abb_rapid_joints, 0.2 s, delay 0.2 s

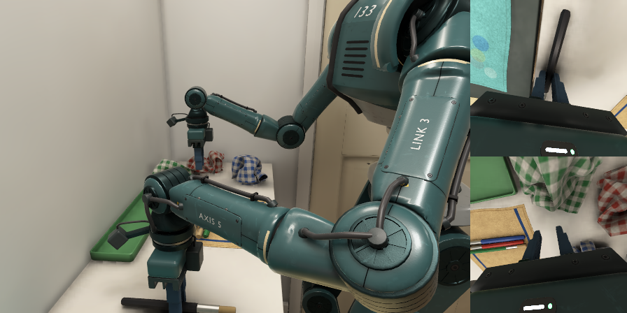R joints 31 6 -8 85 10 -115 3, 501 -222 867, -1 0 -100, 9 -100 0, 30. L joints 28 44 -43 96 49 -90 34, 428 280 800, 0 1 -100, 0 -100 -1, 14. Torso joints 448. Base. Camera 278 697 1208, 11 -94 -32, -99 -12 0
T_ROB_R: MoveAbsJ [30.7,5.9,-8.2,84.9,10.0,-115.3,3.4], vmax, fine, tool0;
T_ROB_R: g_MoveTo 30.0;
T_ROB_L: MoveAbsJ [27.6,43.8,-42.9,96.1,49.4,-89.8,34.3], vmax, fine, tool0;
T_ROB_L: g_MoveTo 13.9;
Set_torso [448.2];
Set_base [0.0,0.0,0.0];

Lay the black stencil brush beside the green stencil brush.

T_ROB_L: MoveAbsJ [31.0,43.2,-43.1,100.1,51.2,-95.3,33.5], vmax, fine, tool0;
T_ROB_L: g_MoveTo 9.5;
Set_base [-0.1,0.0,0.0];
